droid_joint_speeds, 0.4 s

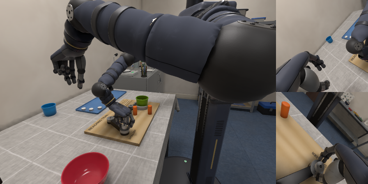R joints 67 -3 -102 62 111 -81 -111, 383 76 800, -1 0 -100, -99 16 1, 32, tips 15 23 124, 24 70 125, 7 71 125, -10 40 66, -22 40 59. L joints 52 66 -42 115 80 -63 2, 520 241 1075, 10 -9 -99, -76 64 -14, 35, tips 15 -21 125, 24 -72 126, 6 -72 126, -10 -40 66, -21 -39 60. Torso joints 741. Base. Camera 320 685 1185, -2 -95 -32, -100 2 -2

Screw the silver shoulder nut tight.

[-0.05, 0.00, 0.09, -0.01, -0.09, -0.06, 0.01, 0.74, 0.001, 0.010, 0.000, 0.000, -0.008, 0.000, 0.001, -0.012, 0.000, 0.000, 0.000, 0.000, 0.000, 0.000, 0.000, 0.00, 0.00, 0.00, 0.00, 0.00, 0.00, 0.00, 0.63, 0.000, 0.000, 0.000, 0.000, 0.000, 0.000, 0.000, 0.000, 0.000, 0.000, 0.000, 0.000, 0.000, 0.000, 0.000, -0.001, 0.000, 0.000, 0.000]
